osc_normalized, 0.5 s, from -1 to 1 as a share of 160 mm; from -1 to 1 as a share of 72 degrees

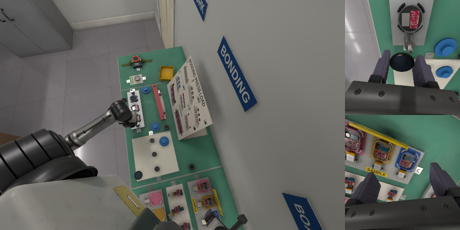R 160 -264 117, 18 -6 -98, -7 -100 5, 94. L 232 377 99, 0 0 -100, 69 -72 0, 44. Base. Head 41 69. Camera 202 37 846, 27 24 -93, 65 -76 0

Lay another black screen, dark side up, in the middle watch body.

[0.000, 0.000, 0.000, 0.000, 0.000, 0.000, -1.00, 0.497, 0.521, 0.005, 0.000, 0.000, 0.000, 0.12, 0.000, 0.000, 0.000, 0.000, 0.000]
